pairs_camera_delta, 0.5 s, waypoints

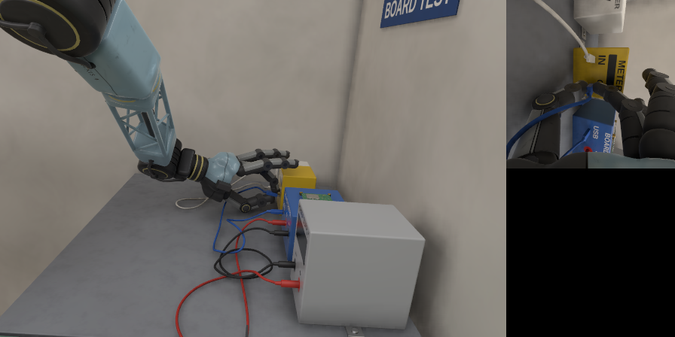R 40 58 944, 87 31 38, 42 -87 -26, 4, tips 0 -15 176, 30 95 176, 0 12 178, -30 95 176. Camera 378, 7 -95 -29

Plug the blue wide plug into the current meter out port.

position x=+2 y=-2 z=-1 rotation rx=+1.7 ry=+0.6 rz=+0.4 grip=-4 thumb thumb_x=+0 thumb_y=+5 thumb_z=-2 index index_x=+0 index_y=+5 index_z=-2 middle middle_x=+0 middle_y=-9 middle_z=-3 ring ring_x=+0 ring_y=+4 ring_z=-2
